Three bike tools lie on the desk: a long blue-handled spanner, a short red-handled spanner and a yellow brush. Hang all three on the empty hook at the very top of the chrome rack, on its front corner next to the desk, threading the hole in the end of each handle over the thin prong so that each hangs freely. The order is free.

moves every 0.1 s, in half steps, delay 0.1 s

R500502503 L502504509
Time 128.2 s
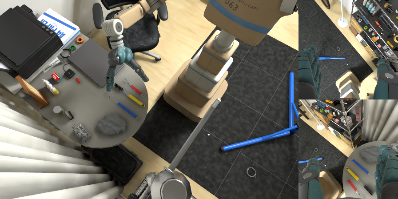C570 R475744360520573435402518490156t500404681i543593684m514593684r486593684l457593684e506722469 L691627288507591459404494472156t500597680i543407683m514407683r486407683l457407683e730612371

R501514512501498504500t500506500i500494500m500494500r500494500l500494500
R506532524503496513500t500511500i500489500m500489500r500489500l500489500
R510550535506494521500t500511500i500489500m500489500r500489500l500489500
R513560543508490527500t500510499i500489500m500489500r500489500l500489500
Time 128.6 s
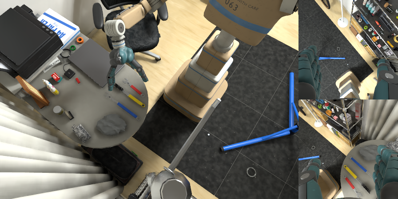C570 R475749363517576437401512488149t500410682i543585684m514585684r486585684l457585684e508724470 L690627288507591459404495472156t500597680i543407683m514407683r486407683l457407683e730611371

R511564544509486528500t500509499i500489500m500489500r500489500l500489500
R511564544509484528500t500510499i500489499m500489499r500489499l500489499
R510562543509482528500t500510499i500490499m500490499r500490499l500490499 L502504506
R509560541512480529500t500510500i500489500m500489500r500489500l500489500
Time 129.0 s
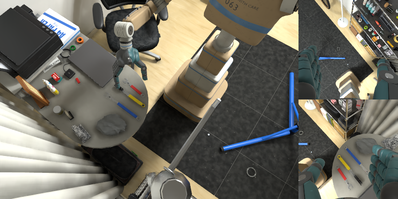C570 R478762372506582443403492478125t500421681i543572684m514572684r486572684l457572684e515732477 L691627288507591459404495472156t500597680i543407683m514407683r486407683l457407683e730611371

R509558538511480527500t500511500i500488500m500488500r500488500l500488500
R509556538511480527500t500511500i500488500m500488500r500488500l500488500
R511558540512480526500t500511500i500488500m500488500r500488500l500488500
R511556540512480526500t500511500i500488500m500488500r500488500l500488500
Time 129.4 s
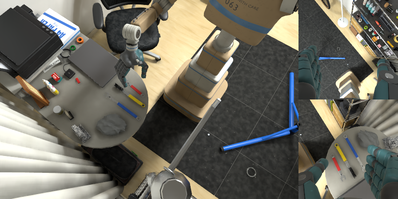C570 R479773379498586450410476464104t500431681i543561684m514561684r486561684l457561684e523738481 L691627288507591459404495472156t500597680i543407683m514407683r486407683l457407683e730611372

R511558540514480525500t500511500i500488500m500488500r500488500l500488500
R511560540515480526500t500511500i500488500m500488500r500488500l500488500
R511564540517482525500t500511500i500488500m500488500r500488500l500488500
R510566543517482525500t500511500i500488500m500488500r500488500l500488500
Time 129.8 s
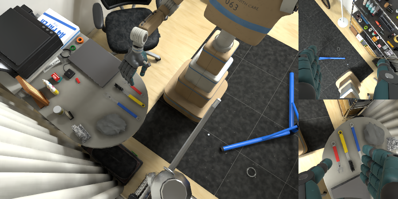C570 R482787389486590459424464446077t500443681i543546684m514546684r486546684l457546684e533744484 L691627288507591459404495472156t500597680i543407683m514407683r486407683l457407683e730611372

R511566544517482522500t500512500i500488500m500488500r500488500l500488500
R513568546519486521500t500512500i500488500m500488500r500488500l500488500
R511562540516492518500t500512500i500488500m500488500r500488500l500488500
R510552535513498513500t500512500i500488500m500488500r500488500l500488500
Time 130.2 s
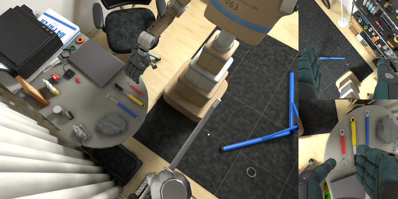C570 R484799397477592468437460433055t500453681i543534684m514534684r486534684l457534684e546749486 L691627288507591459404495472156t500597680i543407683m514407683r486407683l457407683e730611372

R506534524506502508500t500513500i500495500m500495500r500495500l500495500
R501516512t500513500i500495500m500495500r500495500l500495500
Rt500513500
Rt500505498i500496499m500496499r500496499l500496499
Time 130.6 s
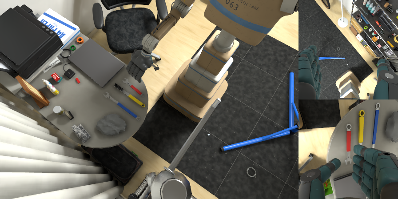C570 R485807402471592473440460431031t500467681i543523684m514523684r486523684l457523684e553751487 L691628288507591459404495472156t500597680i543407683m514407683r486407683l457407683e730611372

Rt500517493i500491497m500491497r500491497l500491497
Rt500505500i500499500m500499500r500499500l500499500
Rt500512497i500496499m500496499r500496499l500496499
R501502504t500521492i500493498m500493498r500493498l500493498
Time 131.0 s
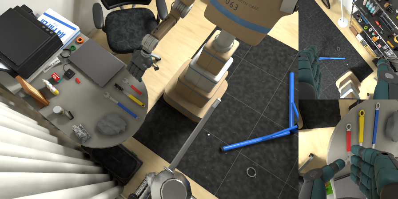C570 R485807402471592473440460431015t500477678i543518682m514518682r486518682l457518682e553751487 L691628288507591459404495472156t500597680i543407683m514407683r486407683l457407683e730611372

Rt500498501i500502501m500502501r500502501l500502501
Rt500494503i500505501m500505501r500505501l500505501
Ri500507502m500507502r500507502l500507502
hold
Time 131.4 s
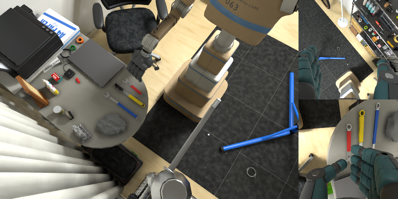C570 R485807402471592473440460431012t500481678i543519683m514519683r486519683l457519683e553751487 L691628288507591459404495472156t500597680i543407683m514407683r486407683l457407683e730611372

R497506500502500499500
R487518487508500494500
R479532473513498487500
R471546462517498482500
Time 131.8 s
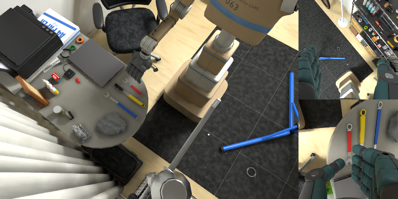C570 R484808401473593475439463430018t500477680i543521683m514521683r486521683l457521683e551750484 L691627288507591459404494472156t500597680i543407683m514407683r486407683l457407683e730611372

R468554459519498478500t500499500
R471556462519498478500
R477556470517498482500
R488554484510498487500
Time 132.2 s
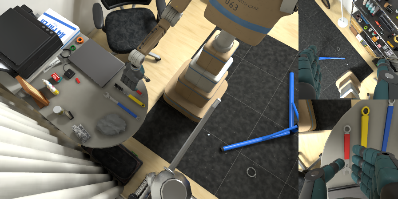C570 R477821391490599490436485425019t500476680i543521683m514521683r486521683l457521683e536744465 L690628288507591459404495472156t500597680i543407683m514407683r486407683l457407683e730611372

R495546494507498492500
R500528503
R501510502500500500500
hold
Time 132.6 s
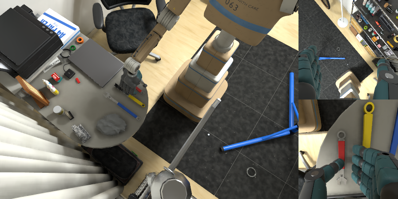C570 R476829389495600495436493424019t500476680i543521683m514521683r486521683l457521683e530737453 L691627288507591459404494472156t500597680i543407683m514407683r486407683l457407683e730612371

hold
R499498521
R499496538500502500500
R499500544
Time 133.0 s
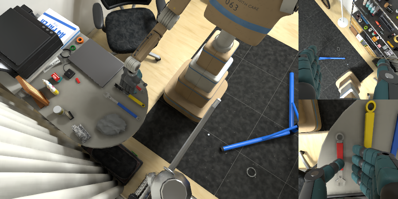C570 R476828392495600495435492424020t500476680i543521683m514521683r486521683l457521683e530738455 L691628288507591459404495472156t500597680i543407683m514407683r486407683l457407683e730611372

R498506534499502498500
R499506521
hold
hold
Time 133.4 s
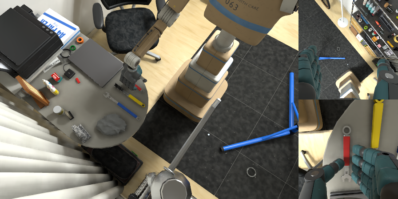C570 R476828397495600494435492425020t500476680i543521683m514521683r486521683l457521683e531740462 L691627288507591459404495472156t500597680i543407683m514407683r486407683l457407683e730611372

hold
hold
R501506504
R501512504 L502502509
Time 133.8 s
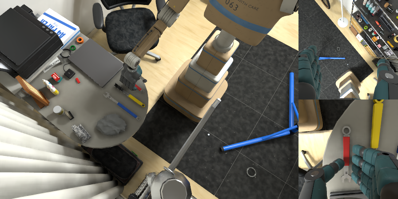C570 R476829397495600494434492425020t500476680i543521683m514521683r486521683l457521683e531740461 L691627288507591459404495472156t500597680i543407683m514407683r486407683l457407683e730611372

R500514503
R498512501498500501500
R500514503
R501514502
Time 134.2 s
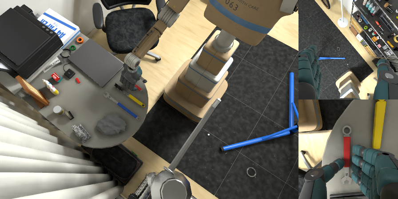C570 R476831397495600494435492425020t500476680i543521683m514521683r486521683l457521683e531740461 L691627288507591459404495472156t500597680i543407683m514407683r486407683l457407683e730611372

R500512500
R500502503
hold
hold
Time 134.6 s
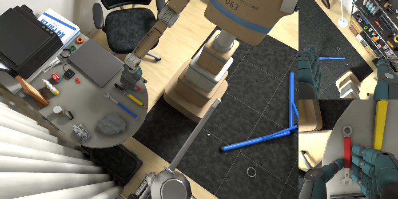C570 R476832398495600494435492425020t500476680i543521683m514521683r486521683l457521683e531740460 L691627288507591459404494472156t500597680i543407683m514407683r486407683l457407683e730611372

hold
hold
hold
Rt500504500i500495500m500495500r500495500l500495500
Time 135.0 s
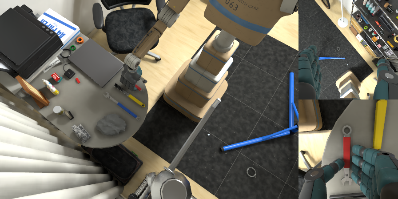C570 R476832397495600494435492425020t500476680i543521683m514521683r486521683l457521683e531740461 L691627288507591459404495472156t500597680i543407683m514407683r486407683l457407683e730611372

hold
hold
Rt500504500i500495500m500495500r500495500l500495500
Rt500504500i500495500m500495500r500495500l500495500
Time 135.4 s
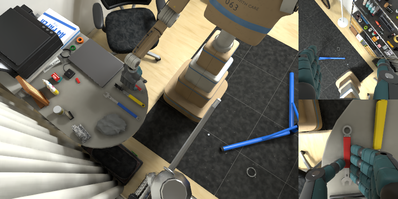C570 R476832397495600494435492425012t500479680i543517683m514517683r486517683l457517683e531740461 L691627288507591459404495472156t500597680i543407683m514407683r486407683l457407683e730611372

hold
Rt500499500i500495500m500495500r500495500l500495500
Ri500495500m500495500r500495500l500495500
Ri500495500m500495500r500495500l500495500
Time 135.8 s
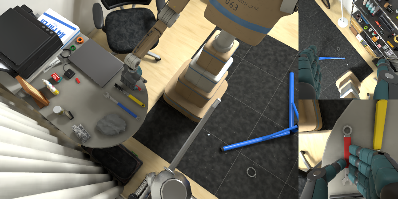C570 R476832397495600494435492425005t500481680i543511683m514511683r486511683l457511683e531740461 L691627288507591459404495472156t500597680i543407683m514407683r486407683l457407683e730611372

Rt500508498i500498499m500498499r500498499l500498499
Ri500499499m500499499r500499499l500499499
Rt500510497i500499499m500499499r500499499l500499499
Rt500508497
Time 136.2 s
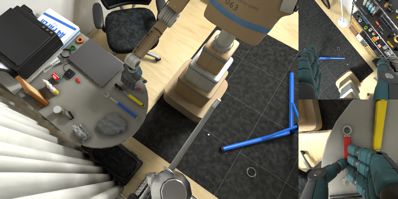C570 R476832397495600494435492425000t500485679i543508683m514508683r486508683l457508683e531740461 L691627288507591459404495472156t500597680i543407683m514407683r486407683l457407683e730611372

Ri500498499m500498499r500498499l500498499
Rt500505498
Rt500506498i500497499m500497499r500497499l500497499
hold
Rt500507497
R501502502t500508497
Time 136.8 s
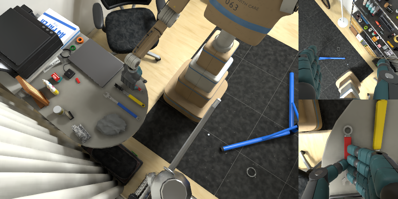C570 R476832397495600494435492425000t500488678i543508683m514508683r486508683l457508683e531740461 L691627288507591459404495472156t500597680i543407683m514407683r486407683l457407683e730611372

Ri500496498m500496498r500496498l500496498
Rt500509496
Rt500510496
Ri500495498m500495498r500495498
Rt500511495l500495498
R500494503
R500480503498500501500t500512495
R500462503496500505500t500513494i500494498m500494498r500494498l500494498
R502448506491500512500
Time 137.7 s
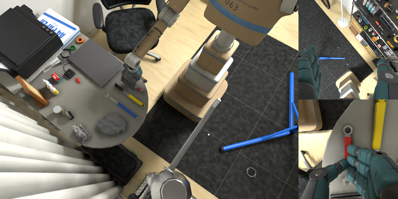C570 R476830397494600493435491425000t500488678i543508683m514508683r486508683l457508683e532741462 L690627288507591459404495472156t500597680i543407683m514407683r486407683l457407683e730611372

R503438508485500519500t500514493i500493497m500493497r500493497
R509432511480500523500
R511434511480500523500t500515493l500493497
R509442511481500522500t500516492
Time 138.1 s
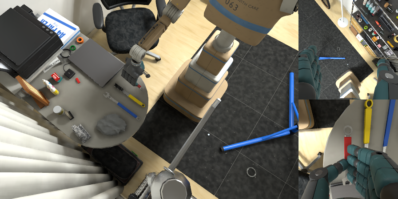C570 R477816398482597484437476426000t500488678i543508683m514508683r486508683l457508683e540746475 L691627288507591459404495472156t500597680i543407683m514407683r486407683l457407683e730611372

R505458506485500517500
R502482503t500517491i500492496m500492496r500492496l500492496
hold
R498502501500500500500t500518490
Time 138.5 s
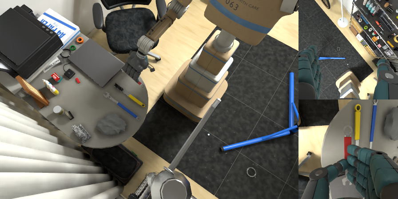C570 R479807400470592474441461430000t500488678i543508683m514508683r486508683l457508683e547749484 L691627288507591459404495472156t500597680i543407683m514407683r486407683l457407683e729611372

hold
R500496503t500520490i500491496m500491496r500491496l500491496 L502498509
R500486503e498482494 L502486509e492472506
R500470503t500521489e497464492 L502470509e494456505
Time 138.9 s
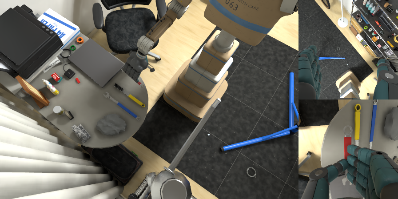C570 R478806399470592474441461430000t500488678i543508683m514508683r486508683l457508683e547749484 L690627288507591459404495472156t500597680i543407683m514407683r486407683l457407683e729610372

R498458501e497456492 L502458506e492444506
R501460502t500522488i500490495m500490495r500490495l500490495e498456494 L502460506e492444506
R500468503e498462494 L502470506e494454502
R500484503t500523487i500489495m500489495r500489495l500489495e498480494 L500486507e494472502
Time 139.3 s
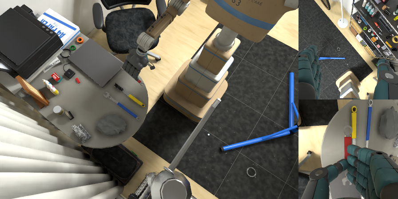C570 R478798399470592474441461430000t500488678i543508683m514508683r486508683l457508683e547741484 L691619288507591459404495472156t500597680i543407683m514407683r486407683l457407683e729602372

R500498503
Rt500524486
hold
Rt500525485i500488494m500488494r500488494l500488494
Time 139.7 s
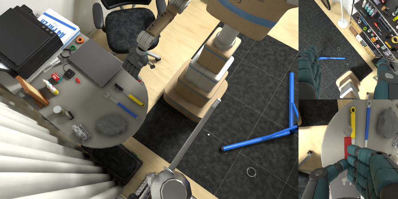C570 R478796399470592474441461430000t500488678i543508683m514508683r486508683l457508683e547738484 L690617288507591459404495472156t500597680i543407683m514407683r486407683l457407683e729600372

R501498502
R502476493496500501500t500527484
R504448482490498503500
R506422472485500504500
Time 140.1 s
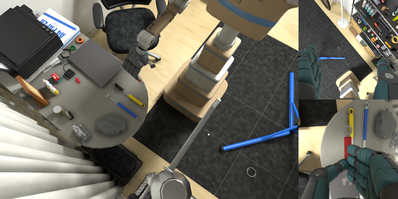C570 R479794399470592473441460430000t500488678i543508683m514508683r486508683l457508683e547738484 L690617288507591459404495472156t500597680i543407683m514407683r486407683l457407683e729600372

R507408467481504502500t500528483i500487494m500487494r500487494l500487494
R508402464480506500500
R508402464480508500500t500529482i500486493m500486493r500486493l500486493
R508402464479508499500
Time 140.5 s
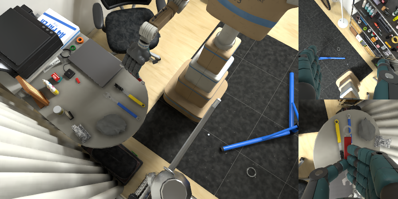C570 R480775391468587462440450437000t500488678i543508683m514508683r486508683l457508683e545738484 L691617288507591459404495472156t500597680i543407683m514407683r486407683l457407683e729600372

R509402463478508497500t500530481
R509402463478510497500
R509402463476510496500t500531480i500485493m500485493r500485493l500485493
R509402463476510496500
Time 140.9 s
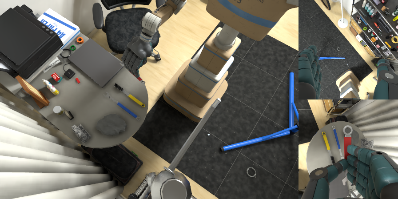C570 R483750381465579450435441452000t500488678i543508683m514508683r486508683l457508683e541736481 L690617288507591459404495472156t500597680i543407683m514407683r486407683l457407683e729600372

R509402463476510496500
R509402463475510494500
R509402463474510492500
R511402461475508491500
